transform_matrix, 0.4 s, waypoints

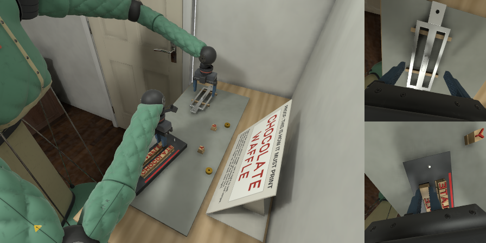R 586 39 54, 10 -7 -99, 81 -58 12, 19. L 778 409 71, 0 0 -100, 91 -42 0, 98. Base. Camera 697 -542 709, -3 74 -67, 100 5 1
right matrix: 0.582 0.807 0.099 0.586 0.813 -0.578 -0.071 0.039 0.000 0.121 -0.993 0.054; gripper: 0.019
left matrix: 0.416 0.909 -0.002 0.778 0.909 -0.416 0.002 0.409 0.001 -0.002 -1.000 0.071; gripper: 0.098
base: 0.000 0.000 0.000

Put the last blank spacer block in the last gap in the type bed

right matrix: 0.583 0.812 0.005 0.588 0.812 -0.583 -0.002 0.037 0.001 0.005 -1.000 0.045; gripper: 0.013
left matrix: 0.416 0.909 -0.002 0.778 0.909 -0.416 0.001 0.408 0.000 -0.002 -1.000 0.071
base: 0.000 0.000 0.001
